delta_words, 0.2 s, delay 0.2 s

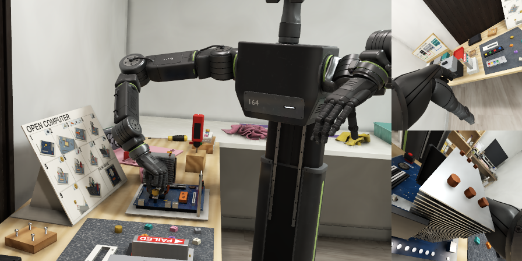R -92 450 1256, 0 100 -1, 95 0 -30, 8, tips 10 25 105, 17 52 106, 6 38 59, -8 35 52, -18 34 46. L 283 162 828, 0 100 0, 90 0 44, 81, tips 13 10 103, 18 -89 104, 3 -90 105, -11 -90 102, -24 -88 86. Base. Camera 513, 1 20 98, 100 -6 0

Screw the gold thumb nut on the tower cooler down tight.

R away 1 open 4t505497499i495505499m500500500r500500499l500500500 L right 0 B500500500
